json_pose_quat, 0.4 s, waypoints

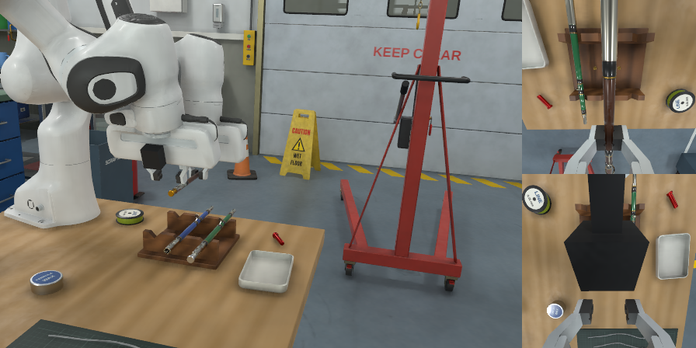R 416 208 990, -1 29 -96, 100 5 0, 36. L 408 356 953, 0 -8 -100, -100 -5 0, 8. Camera 813 -523 1241, -28 92 -28, 95 30 4
{"right": {"position": [0.416, 0.208, 0.990], "rotation": [0.107, -0.682, -0.716, -0.102], "gripper": 0.036}, "left": {"position": [0.408, 0.356, 0.953], "rotation": [0.031, 0.724, -0.688, 0.029], "gripper": 0.008}}

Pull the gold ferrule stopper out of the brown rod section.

{"right": {"position": [0.416, 0.217, 0.971], "rotation": [0.108, -0.682, -0.716, -0.103]}, "left": {"rotation": [0.030, 0.724, -0.688, 0.029], "gripper": 0.000}}
